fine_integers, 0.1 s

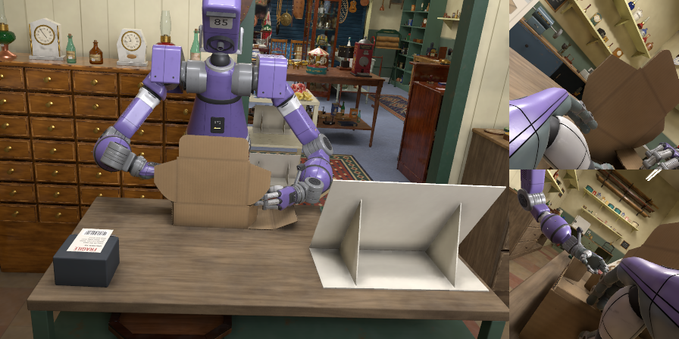R 456 -103 66, 2 48 -88, 5 87 48, 36, tips 15 23 124, 24 72 126, 6 75 125, -10 40 66. L 460 126 77, -3 -100 -8, -99 4 -13, 53, tips 18 -19 124, 21 -87 126, 7 -87 126, -10 -41 64. Base. Camera 1776 22 630, -94 7 -33, 5 100 7
45646,-10339,6637,836,30331,7833,3592,1525,2285,12418,2379,7210,12558,621,7544,12498,-994,4005,6552,46017,12603,7696,11772,-13819,12336,5328,1844,-1871,12433,2069,-8656,12574,671,-8742,12568,-1003,-4082,6367,0,0,0

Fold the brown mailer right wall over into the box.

45745,-10159,6231,738,30903,5581,2709,1522,2904,12272,2331,7017,12458,622,7146,12403,-993,4053,6393,46021,12635,7274,11871,-13748,12217,5147,1647,-1925,12425,2062,-8636,12574,384,-8536,12570,-1001,-4102,6334,0,6,-1
